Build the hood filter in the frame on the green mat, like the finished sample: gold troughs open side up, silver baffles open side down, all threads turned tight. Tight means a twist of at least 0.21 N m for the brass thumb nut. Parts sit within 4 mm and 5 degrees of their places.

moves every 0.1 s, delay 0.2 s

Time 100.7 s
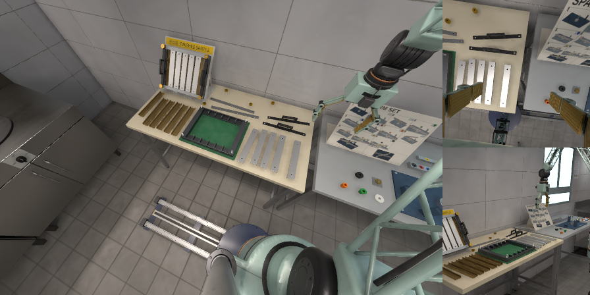C559 R634644367500600500592500461176e600464307

hold
B500503500
B500510500
B500520500
B500530500
B500539500
B500546500
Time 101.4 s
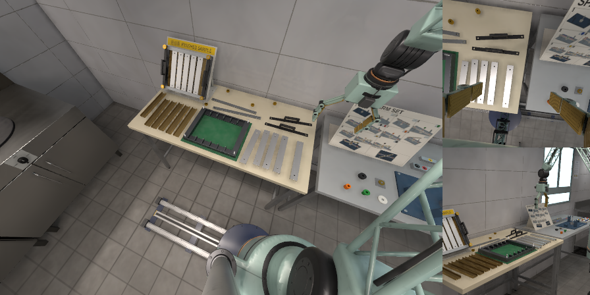C559 R634644367500600500592501461176e599464307

B500553500
B500558500
B500562500
B500564500
B500565500
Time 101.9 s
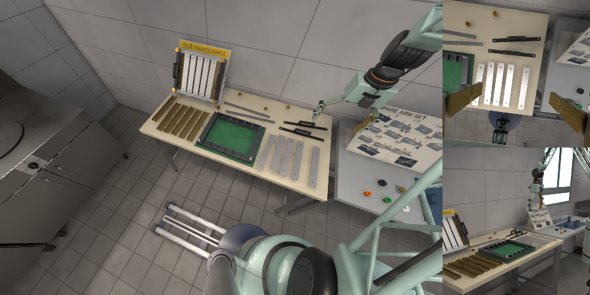C559 R634644367500600500592500461176e600464307

B500564500
B500561500
B500556500
B500551500
B500545500
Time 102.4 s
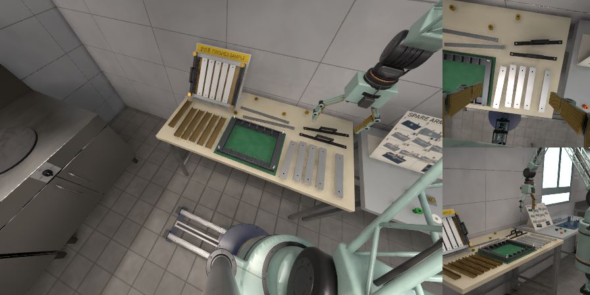C559 R634644367500600500592500461176e600464307

B500537500
B500528500
B500518500
B500508500
hold
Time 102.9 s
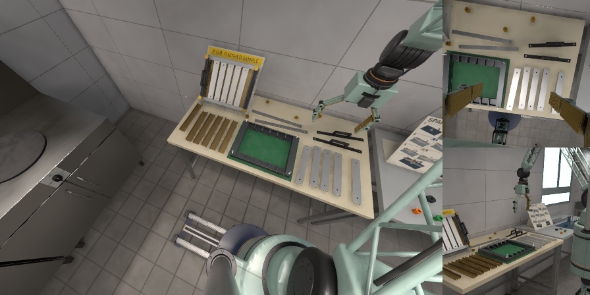C559 R634644367501600500592499461176e600464307

hold
hold
hold
hold
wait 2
Re499501498
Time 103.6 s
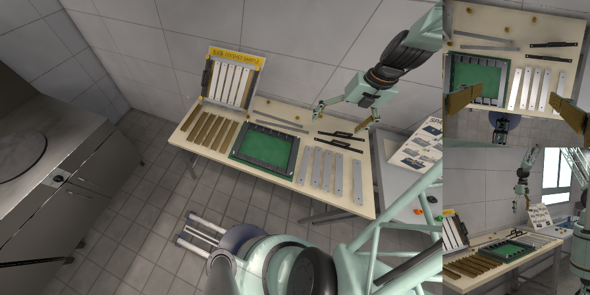C559 R634644367500600500592500461176e600464307

R500499500e497503496
Re497504494
Re496505494
Re496506493
Re496507492
Re495508492
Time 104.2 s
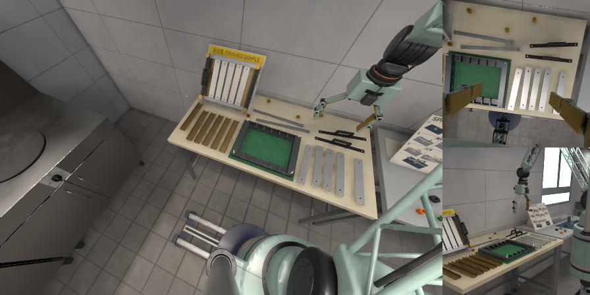C559 R634640367500600500592500461176e598462304

Re495509491
Re494510490
Re494511489
Re494512489
Re494513489
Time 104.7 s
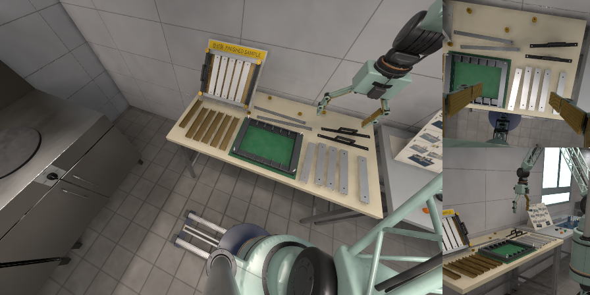C559 R634631367500600500592500461176e595459298

Re493513489
Re494513489
R500500500e494514490
Re494514489
Re494515490
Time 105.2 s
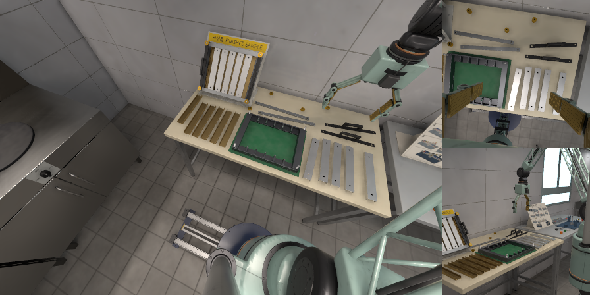C559 R634621367500600500592500461176e591455292

Re494515490
Re494515490
Re495515491
Re495515492
Re495515492
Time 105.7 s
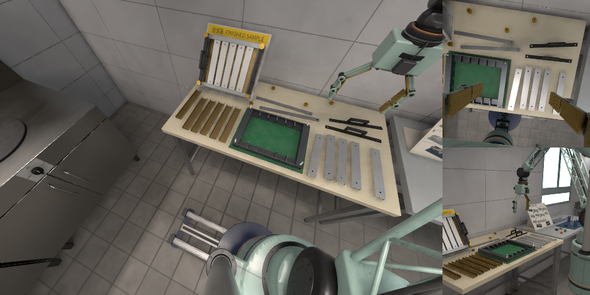C559 R634609367500600500592500461176e588451286

Re495516491
Re495517491
R500501500e495517492
Re496517492
Re496516493
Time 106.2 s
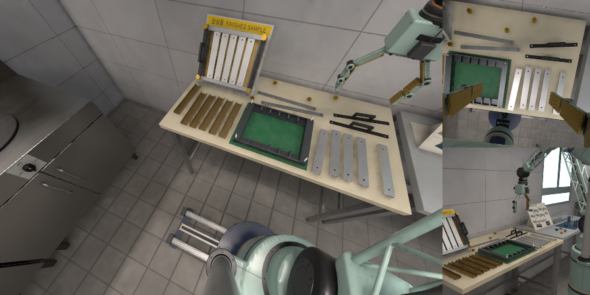C559 R634598367500600500592500461176e585448281

Re497514495
Re498511496
R500501500e498509497
Re499508498
hold
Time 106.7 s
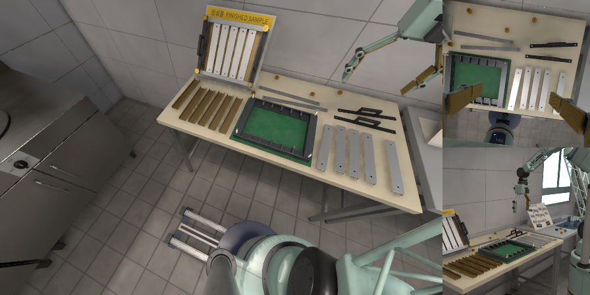C559 R634589367500600500592500461176e583446278

R500501500e499505499
hold
hold
hold
hold
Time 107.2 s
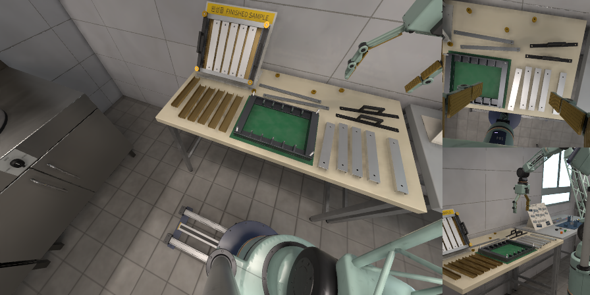C559 R634586367500600500592500461176e583445277

R498501500
R489503503
R478506506500500500460
R466510510500500500460
R457513512500500500460
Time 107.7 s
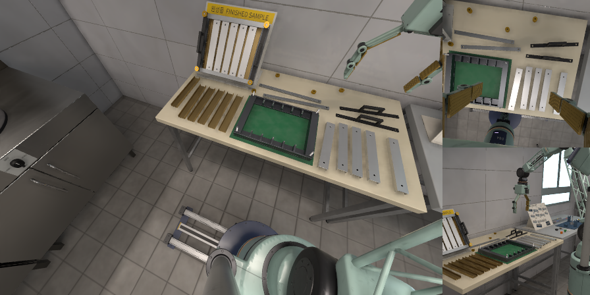C559 R631587368500600500592500461176e581445277

R452515513500499500500
R451516513501497501460
R451517513501498502460
R451518513501499502460
R451519514501500502460
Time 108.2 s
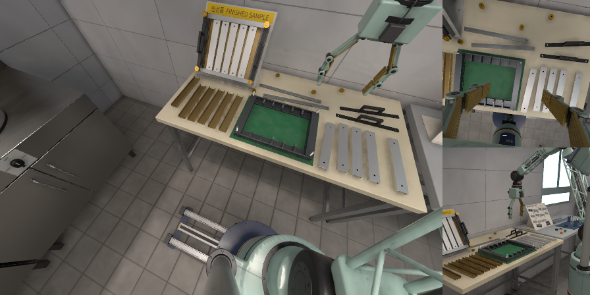C559 R607595374502600499593498463130e572446283

R451520513501500502460
R452521514501500502460
R452522513501500502460
R453522513501500502460
R453524513501500503467
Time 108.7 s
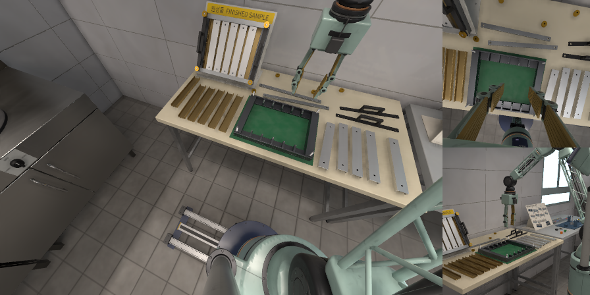C559 R580606381502600499593498463058e563448292

R453524513
R453525512
R454526513
R455526513
R455526513
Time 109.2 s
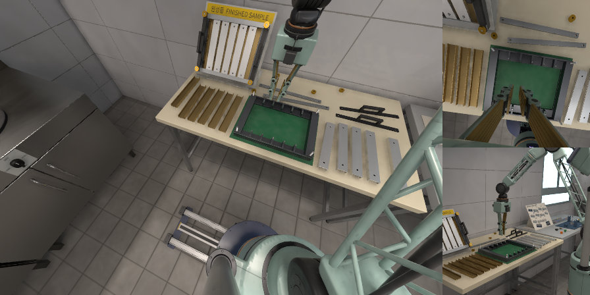C559 R555619388502600499593498463018e552454304

R455527512
R456528512
R458527512
R464525511
R472522508
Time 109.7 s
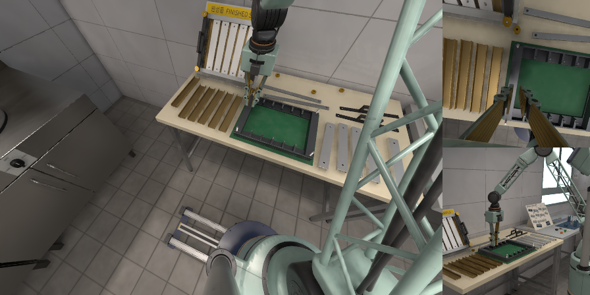C559 R531633395501600499593498463018e539463317

R483519505
R491515503
R497509502
hold
hold
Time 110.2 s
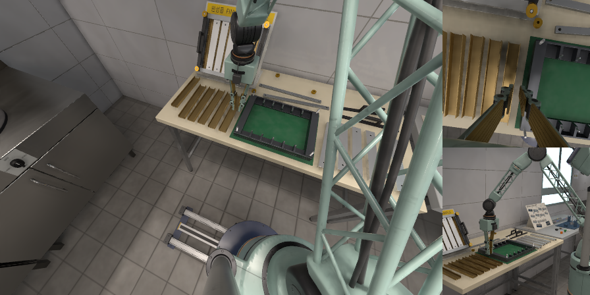C559 R520644398501600499593499463018e534469323

hold
R500500500500500500500
R499502501
R497504502
R498505502
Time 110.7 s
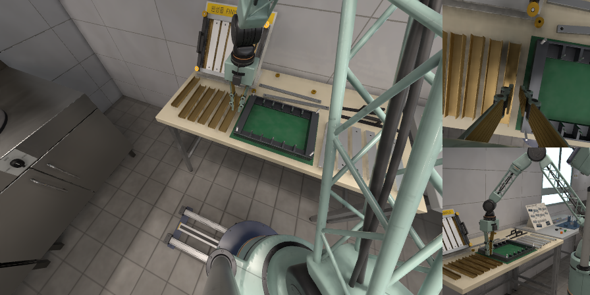C559 R520644398500600500593500463018e534469324

R499505501
R500505500
R500505500
R500505500
R500506500
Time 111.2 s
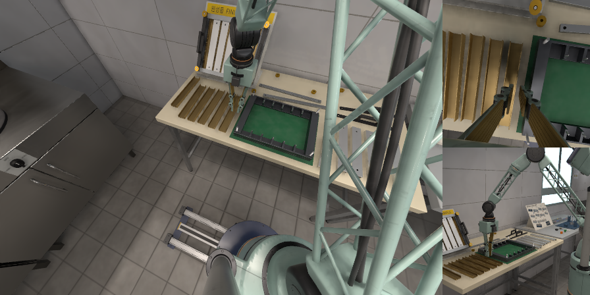C559 R519646399500600500593500463018e533470325

R500506500
R500505500
R500505500
R500505500
R500505500
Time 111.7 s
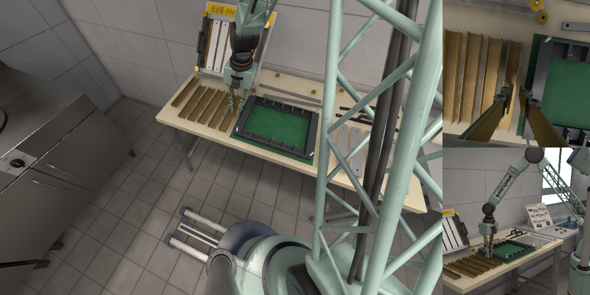C559 R519649399500600500593500463018e533472327

R500505500
R500506500
R500506499
R500506499
R500506499
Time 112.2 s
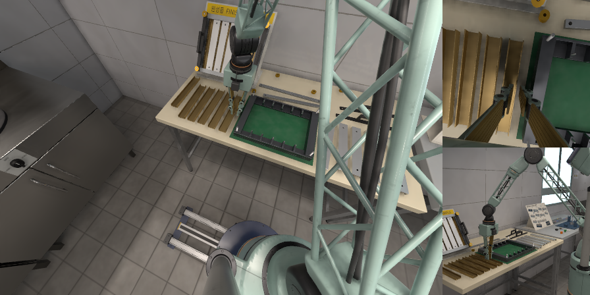C559 R519652399500600500593500463018e533473329

R500500500
hold
hold
hold
hold
